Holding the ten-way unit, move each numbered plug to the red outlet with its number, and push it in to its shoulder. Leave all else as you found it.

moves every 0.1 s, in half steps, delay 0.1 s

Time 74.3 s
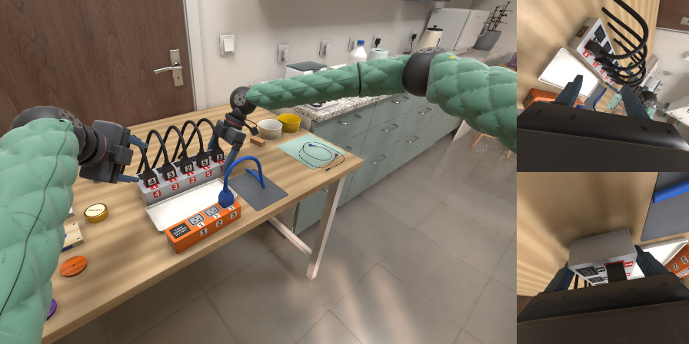C536 R471621432460586468562500422100e614537419 L434586375518568571516427566070e485545224

R536496526
R525496517
hold
hold
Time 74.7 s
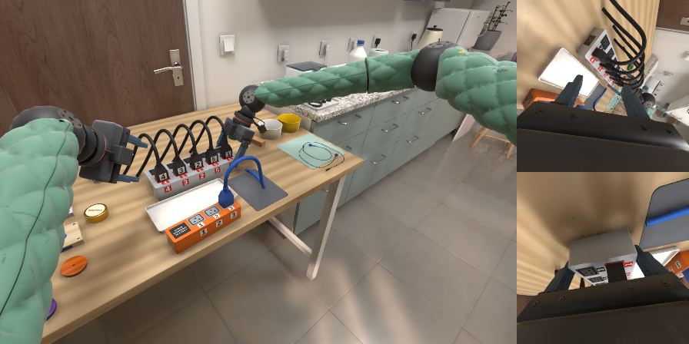C536 R476621436460586469562500421100e616535419 L434586375518568571516427566070e486545224

hold
hold
hold
R506496503
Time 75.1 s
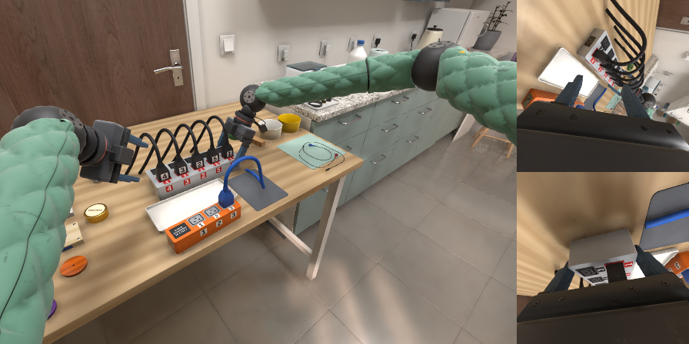C536 R477621436460586469562500421100e616535419 L435586375518568571516427566070e486545224

hold
L503496497
R503496497500500500500
hold
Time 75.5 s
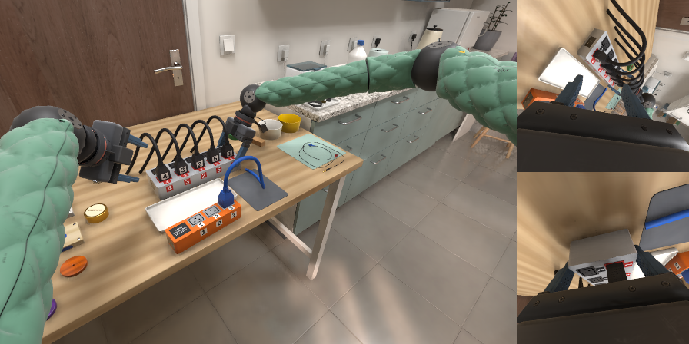C536 R477621436460586469562500421100e616535419 L434586375518568571516427566070e486545224

hold
hold
R501496499500500500510
hold
hold
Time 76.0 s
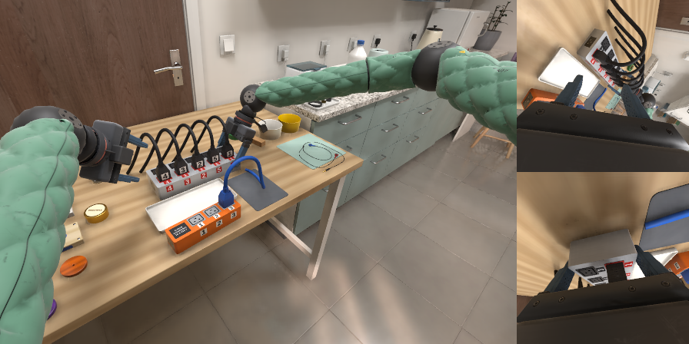C536 R477621436460586469562500421109e616535419 L434586375518568571516427566070e485545224

hold
R503494497
R508482503501502499500
R517468512
